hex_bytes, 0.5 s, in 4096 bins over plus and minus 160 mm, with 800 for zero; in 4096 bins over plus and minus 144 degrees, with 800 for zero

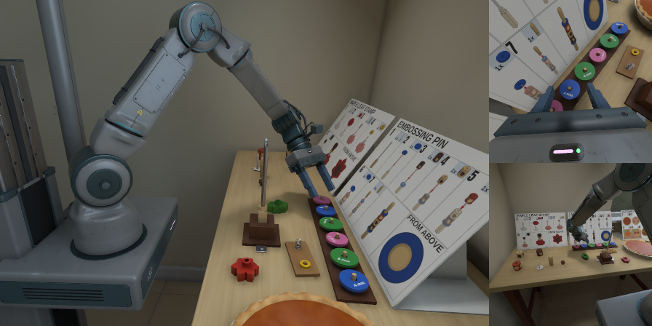R 220 329 708, 42 74 -53, -79 0 -62, 64. Camera 409, 1 34 94, 100 -3 0

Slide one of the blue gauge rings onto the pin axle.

7F47EA82E7FD7FF8016A4
